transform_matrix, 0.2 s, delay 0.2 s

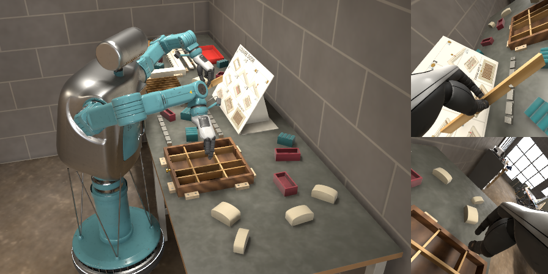R 548 -242 148, 2 -3 -100, 47 -88 3, 7, tips 15 31 124, 15 63 125, 6 43 74. L 408 314 156, 2 -3 -100, -95 32 -3, 0, tips 15 -39 124, 16 -55 125, 7 -45 63. Base. Camera 841 -1465 978, -21 83 -52, 97 23 -2
right matrix: 0.884 0.467 0.019 0.548 0.467 -0.884 -0.028 -0.242 0.003 0.033 -0.999 0.148; gripper: 0.007; thumb: 0.015 0.031 0.124; index: 0.015 0.063 0.125; middle: 0.006 0.043 0.074
left matrix: -0.318 -0.948 0.023 0.408 -0.948 0.318 -0.033 0.314 0.024 -0.033 -0.999 0.156; gripper: 0.000; thumb: 0.015 -0.039 0.124; index: 0.016 -0.055 0.125; middle: 0.007 -0.045 0.063
base: 0.000 0.000 0.000

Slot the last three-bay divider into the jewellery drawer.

right matrix: 0.884 0.466 0.018 0.549 0.467 -0.884 -0.029 -0.266 0.003 0.034 -0.999 0.194; thumb: 0.014 0.030 0.124; middle: 0.006 0.044 0.073
left matrix: -0.543 -0.839 0.004 0.448 -0.839 0.543 -0.049 0.198 0.039 -0.030 -0.999 0.151; thumb: 0.017 -0.049 0.121; index: 0.018 -0.045 0.121
